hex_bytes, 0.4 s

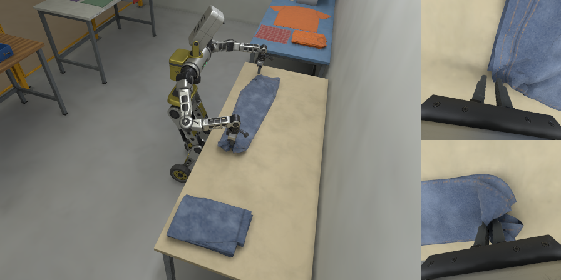R 203 1344 1296, 3 99 10, -32 10 -94, 9. L 484 1360 2179, -1 100 0, -32 0 -95, 20. Base. Camera 2205, 3 72 70, 100 -4 0

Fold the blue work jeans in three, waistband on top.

7FB6005FC76D8147FFF568C58477038088907F5B23800800800
